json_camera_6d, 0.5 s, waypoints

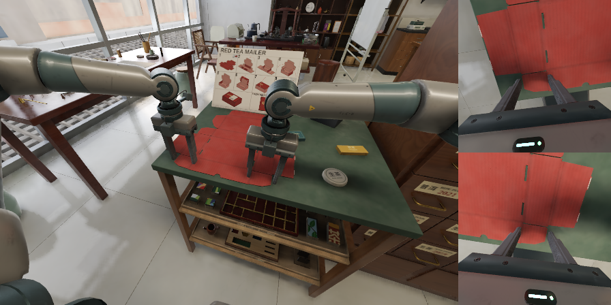R 106 75 555, -4 75 66, 95 23 -20, 72. L -162 18 621, 4 76 65, 95 17 -26, 72. Base. Head 13 41. Camera 433, 0 -76 -65
{"right": {"position": [0.106, 0.075, 0.555], "rotation": [0.306, -0.622, 0.721, 0.951, 0.233, -0.203], "gripper": 0.072}, "left": {"position": [-0.162, 0.018, 0.621], "rotation": [0.308, -0.624, 0.719, 0.951, 0.172, -0.258], "gripper": 0.072}, "base": [0.000, 0.000, 0.000], "head": [0.220, 0.707]}

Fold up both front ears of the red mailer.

{"right": {"position": [0.097, 0.069, 0.553], "rotation": [0.315, -0.617, 0.721, 0.948, 0.244, -0.205], "gripper": 0.072}, "left": {"position": [-0.154, 0.014, 0.614], "rotation": [0.307, -0.622, 0.720, 0.951, 0.165, -0.262], "gripper": 0.071}, "base": [0.000, 0.000, 0.000], "head": [0.222, 0.708]}
